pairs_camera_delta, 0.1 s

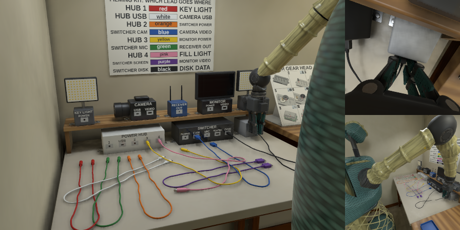R 373 65 1225, 1 97 26, 95 -9 29, 17. Base. Camera 431, -1 -97 -26

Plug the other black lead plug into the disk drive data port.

position x=-1 y=+0 z=+2 rotation rx=+0.4 ry=-0.1 rz=+0.1 grip=+11 | base forward=+0 left=+0 turn_left=+0.0
